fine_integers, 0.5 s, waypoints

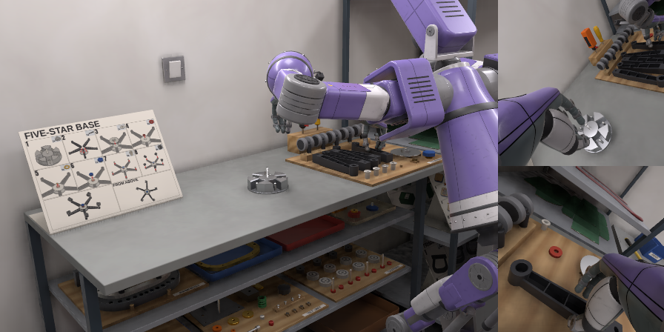R 576 -131 52, 0 1 -100, 2 -100 -1, 35, tips 15 22 124, 24 72 125, 6 72 125, -10 41 66. L 380 338 222, 0 0 -100, -97 24 0, 7, tips 16 -43 124, 21 -78 125, 4 -50 125, -13 -51 122. Base. Camera -987 1086 582, 87 -39 -29, -42 -91 -4
57647,-13075,5199,-31330,-348,35,3499,1507,2201,12436,2364,7195,12520,599,7205,12499,-997,4051,6623,38000,33789,22225,-19385,24717,29,655,1557,-4259,12394,2088,-7798,12533,377,-5031,12504,-1301,-5123,12172,0,0,0

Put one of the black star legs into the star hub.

57642,-13085,4175,-31327,-353,11,3538,1513,2169,12441,2361,7202,12518,597,7146,12539,-996,4059,6624,38001,33795,22219,-19385,24719,27,491,1457,-4059,12394,2085,-6821,12533,356,-5041,12467,-1300,-5102,12170,-1,2,0
